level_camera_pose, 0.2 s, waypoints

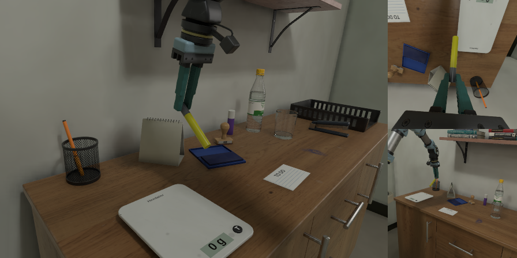R -19 117 544, -16 97 17, -74 0 -68, 15. Camera 324, 1 30 95, 100 -5 0
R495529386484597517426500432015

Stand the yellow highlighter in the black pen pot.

R486525386472593526432500427000
